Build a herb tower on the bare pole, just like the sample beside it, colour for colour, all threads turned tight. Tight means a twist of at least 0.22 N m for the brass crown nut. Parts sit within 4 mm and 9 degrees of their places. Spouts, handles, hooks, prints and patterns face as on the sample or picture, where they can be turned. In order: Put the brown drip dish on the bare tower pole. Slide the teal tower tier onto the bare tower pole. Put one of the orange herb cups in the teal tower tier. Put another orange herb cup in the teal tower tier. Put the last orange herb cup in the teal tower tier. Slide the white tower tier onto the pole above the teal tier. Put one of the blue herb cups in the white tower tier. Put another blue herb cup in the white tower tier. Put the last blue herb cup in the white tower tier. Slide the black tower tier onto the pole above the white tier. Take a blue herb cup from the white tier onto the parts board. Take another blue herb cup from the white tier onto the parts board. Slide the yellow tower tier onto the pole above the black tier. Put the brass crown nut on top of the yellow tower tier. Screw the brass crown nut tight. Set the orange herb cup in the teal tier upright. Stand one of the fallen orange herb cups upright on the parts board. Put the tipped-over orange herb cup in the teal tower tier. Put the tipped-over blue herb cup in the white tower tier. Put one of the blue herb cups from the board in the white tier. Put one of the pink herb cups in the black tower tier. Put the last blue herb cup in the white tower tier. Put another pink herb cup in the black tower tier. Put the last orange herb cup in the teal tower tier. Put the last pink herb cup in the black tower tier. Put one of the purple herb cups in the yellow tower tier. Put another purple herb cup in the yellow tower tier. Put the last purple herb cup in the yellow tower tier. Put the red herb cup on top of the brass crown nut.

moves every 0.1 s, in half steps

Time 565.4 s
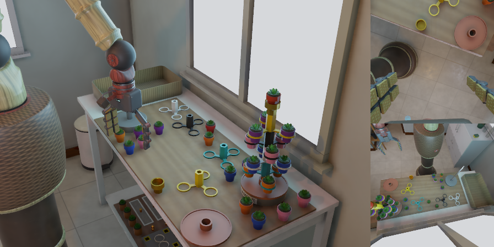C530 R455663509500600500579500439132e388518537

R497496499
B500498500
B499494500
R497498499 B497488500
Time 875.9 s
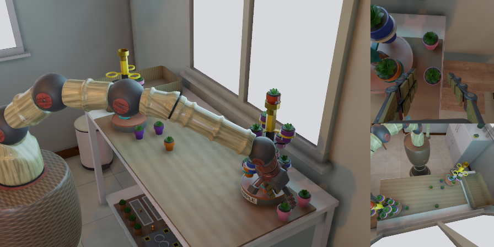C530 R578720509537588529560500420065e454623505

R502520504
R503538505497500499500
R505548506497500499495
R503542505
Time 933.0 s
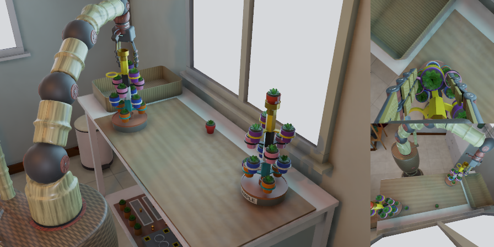C530 R427668690504599515596501471062e408601575

hold
hold
R502486504502500499500
R506474513505500497500
R514456533512500497500
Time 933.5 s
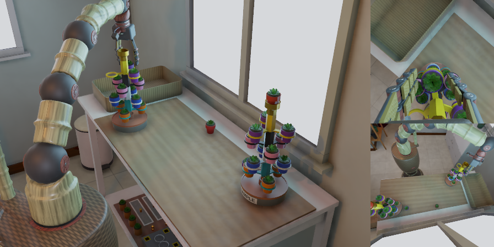C530 R428666692505598517596500471062e408601576

R523444547515500495500
R533444549517502494500
R540458541517506494503
R561474519515512495500
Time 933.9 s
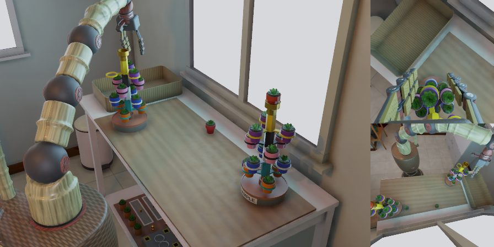C530 R435656703509596528595500468062e410607580

R580486494511520495500
R601506466507526496500
R609518449505532497500
R605530433504536498500
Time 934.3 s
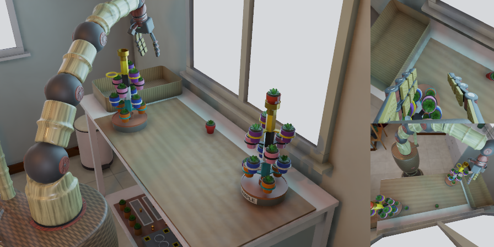C530 R456659696516594529587500451066e416602575

R593538425502540499500
R580544418501542497500
R574548415501544497500
R569550410501544497500
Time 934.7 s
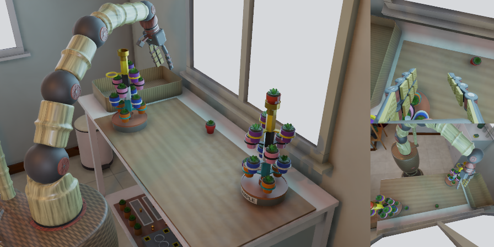C530 R471667683524594525571500430066e420595566

R569552410499544498500
R570552412499544498500
R569552413500544500500
R568550411500544500500
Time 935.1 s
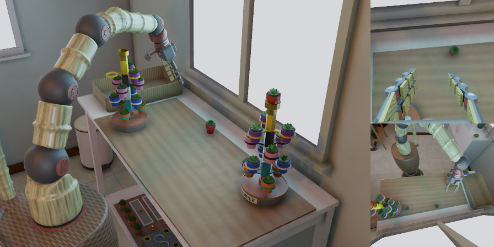C530 R487680663532594516543501410066e423592559

R568548411499544498500
R569548410499544498500
R571548409499542498500
R574542406499540498500
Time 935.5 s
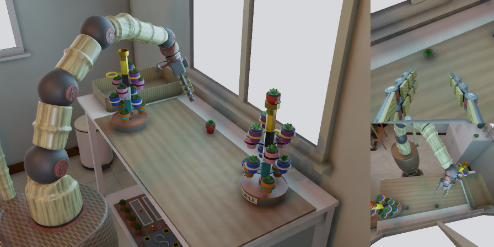C530 R501691646536593505514500401065e428592555

R575536403499540498500
R577532402499538498500
R577530402500536500500
R578530401499536498500
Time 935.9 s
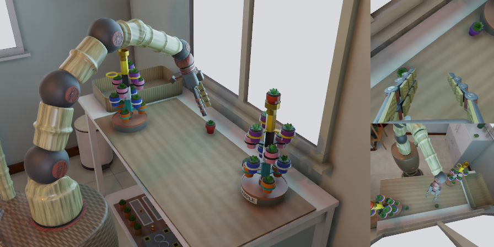C530 R517698626536593496487501401066e435593550

R578528401499536498500
R576530400497536499500
R578530399499534498500
R578532401499534498500
